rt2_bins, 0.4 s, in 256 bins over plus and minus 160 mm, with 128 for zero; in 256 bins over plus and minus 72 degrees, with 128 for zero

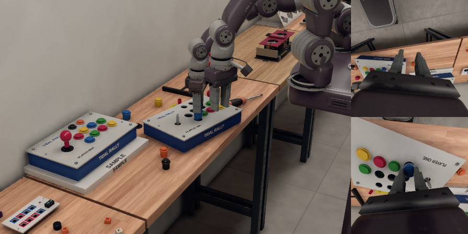R 457 166 106, 0 0 -100, -26 97 0, 26. L 274 379 246, 0 0 -100, 34 94 0, 32. Base. Camera -302 1646 893, 45 -78 -44, -87 -50 -1

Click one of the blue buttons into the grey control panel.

0 129 128 115 128 128 128 255 128 128 128 128 128 128 168 128 128 128
